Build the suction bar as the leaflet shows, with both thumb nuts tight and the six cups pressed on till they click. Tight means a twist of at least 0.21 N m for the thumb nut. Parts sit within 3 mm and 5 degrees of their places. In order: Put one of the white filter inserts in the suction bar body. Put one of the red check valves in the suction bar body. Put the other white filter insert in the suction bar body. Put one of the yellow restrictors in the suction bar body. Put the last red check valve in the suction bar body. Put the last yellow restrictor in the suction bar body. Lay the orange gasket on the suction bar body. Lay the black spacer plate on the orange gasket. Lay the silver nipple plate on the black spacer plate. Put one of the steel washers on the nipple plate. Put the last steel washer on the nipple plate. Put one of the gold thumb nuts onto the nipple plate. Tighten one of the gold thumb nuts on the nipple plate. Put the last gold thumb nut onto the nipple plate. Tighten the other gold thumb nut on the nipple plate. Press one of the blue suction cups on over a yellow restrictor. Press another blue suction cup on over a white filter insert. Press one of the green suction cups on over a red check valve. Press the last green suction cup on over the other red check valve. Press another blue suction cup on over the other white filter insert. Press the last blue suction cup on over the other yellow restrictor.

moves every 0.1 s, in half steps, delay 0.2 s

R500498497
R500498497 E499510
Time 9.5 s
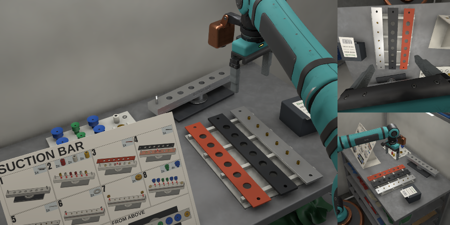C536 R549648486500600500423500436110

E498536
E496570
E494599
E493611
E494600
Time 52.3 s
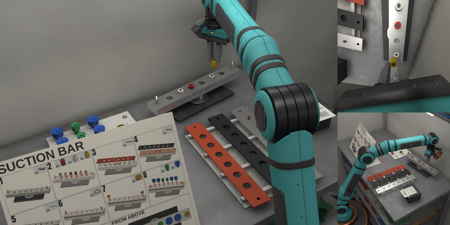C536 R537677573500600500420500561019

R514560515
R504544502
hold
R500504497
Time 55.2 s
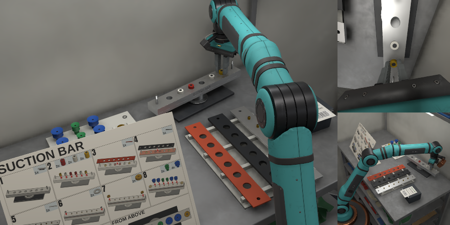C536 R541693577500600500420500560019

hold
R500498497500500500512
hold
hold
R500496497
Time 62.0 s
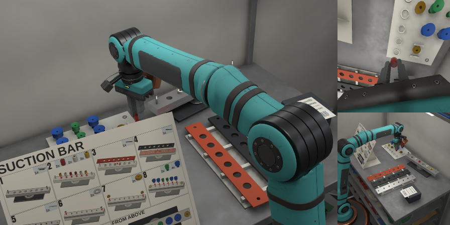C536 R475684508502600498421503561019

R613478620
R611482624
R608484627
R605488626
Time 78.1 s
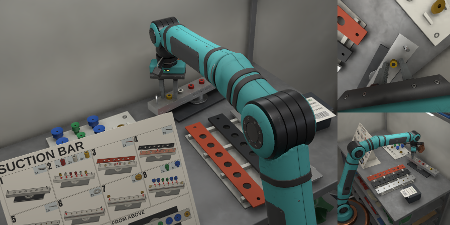C536 R494694541500600500401500513031

hold
R499466496
R503438492500500500538
R518422467500494500500
R536434437500486500500
R557464402500476500500
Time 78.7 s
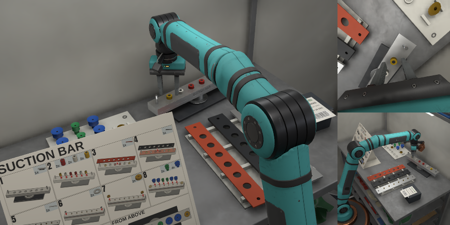C536 R494687540500600500401500512062

R570492376500470500500
R579514363500466500500
R581522358500464500500
R582524358500464500500
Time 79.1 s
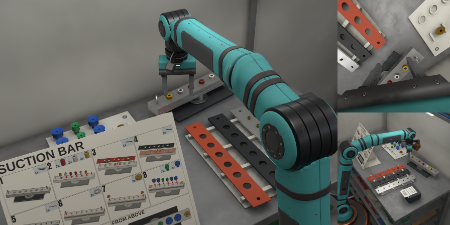C536 R505683522500600500400500497069

R582526358500464500500
R584526358500464500500
R584526359500466500500
R581524361500466500500
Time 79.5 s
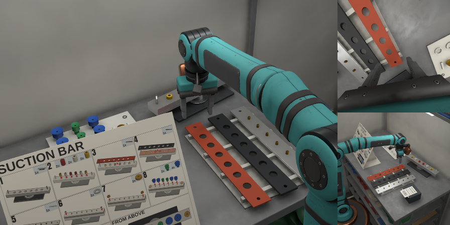C536 R518688499500600500403500476069

R574528372500468500500
R555540405501476498500
R533552444
R514544478
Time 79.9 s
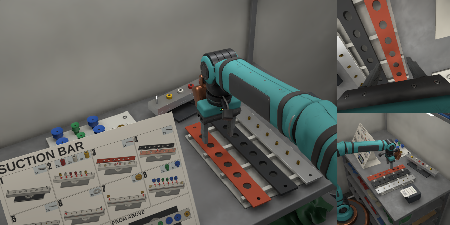C536 R531693478499600501409500459069

R505526494498498499500
R502504496
hold
hold
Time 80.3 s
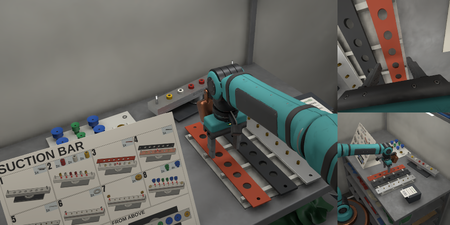C536 R532699476500600500410500457069

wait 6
R502500501
hold
hold
R501498498
hold
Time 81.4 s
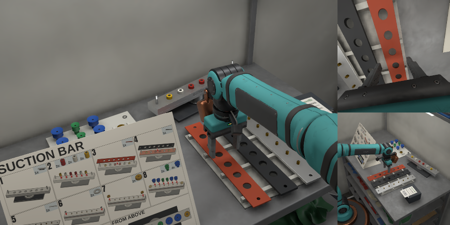C536 R533699476500600500410500457069

hold
R499514497
R499530497
R498544499
R500542500
R501530498
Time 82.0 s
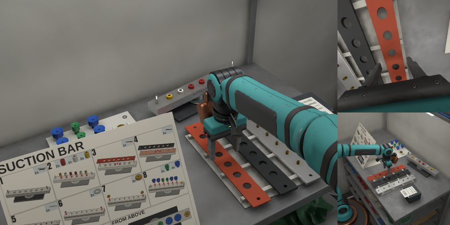C536 R532703476500600500410500457069

hold
hold
hold
hold
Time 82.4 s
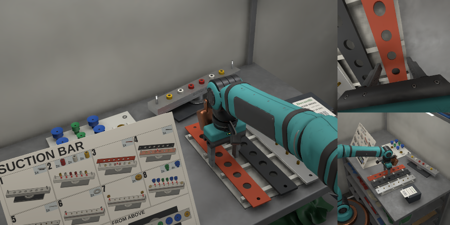C536 R532707476500600500410500457069

R500498500500500500460
R501498498500500500460
R501498498500500500460
R501498498500500500490
R501498498500500500490
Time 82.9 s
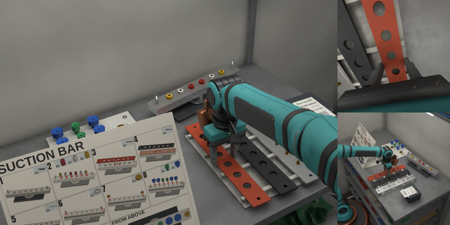C536 R532707476500600500410500457055

R501498498500500500490
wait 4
R501466498
R499436502500502500500
R497406521500512500500
R495400548500526500500
R488414592500546500500
